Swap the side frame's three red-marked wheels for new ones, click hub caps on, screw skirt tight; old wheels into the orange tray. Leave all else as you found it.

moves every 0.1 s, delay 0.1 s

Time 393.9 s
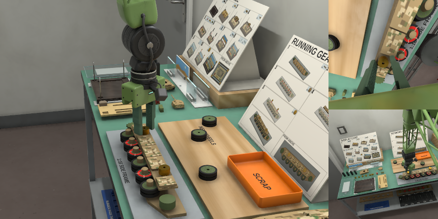C523 R485637524500600500422500437034e455462514

R500500500500539500500
R500500500500539500500
R500500500500539500500
R500500500500538500500
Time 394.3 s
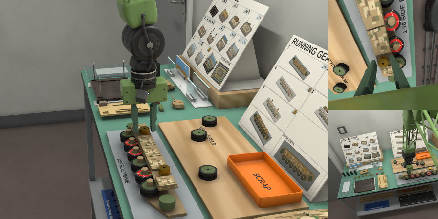C523 R485637524500600500400500493034e455462514

R500500500500538500500
R500500500500539500500
R500500500500539500500
R500500500500539500500
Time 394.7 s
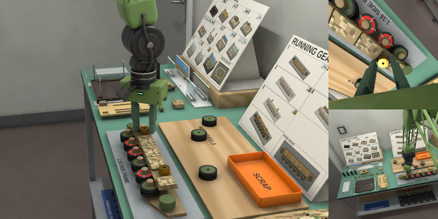C523 R485636524500600500413500550034e455462514

R500500500500539500500
R500500500500539500500
R500500500500538500500
R500500500500538500500
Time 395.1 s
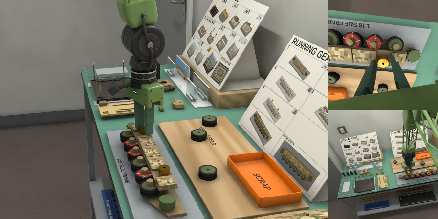C523 R485636524500600500457500590034e455462514

R500500500501539500500
R500500500501539500500
R500500499500539500500
R500500500500539500500
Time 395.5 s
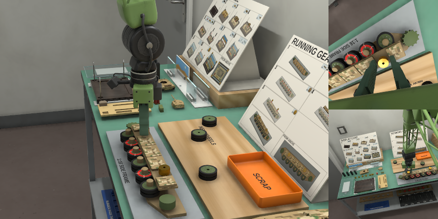C523 R485636524500600500508500600034e455462514

R500500500500539500500
R500500500500539500500
R500500500500538500500
R500500500500538500500
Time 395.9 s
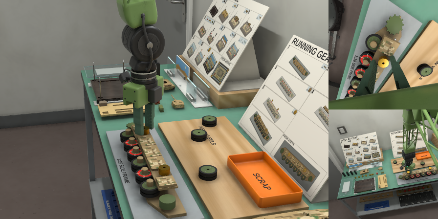C523 R485636524500600500568500573034e455462514

R500500500500539500500
R500500500500539500500
R500500500500539500500
R500500500500539500500
